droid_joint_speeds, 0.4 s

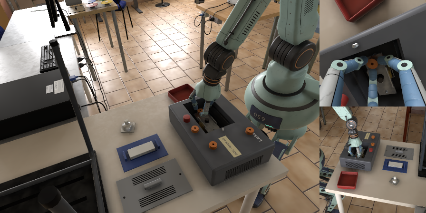R joints 18 3 134 -14 27 -113, 307 -150 78, 6 -20 -98, -29 93 -21, 24, tips 0 -20 147, 17 10 146, -17 11 146. Torso joints 138. Base. Camera 825 254 664, -46 -60 -65, -74 67 -9

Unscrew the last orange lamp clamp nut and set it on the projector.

[-0.03, 0.20, -0.36, 0.11, 0.58, 2.07, 0.80, 0.000, 0.000, 0.000, 0.000, 0.000, 0.000, 0.000, 0.000, 0.000, 0.000, 0.000, 0.000, 0.000]
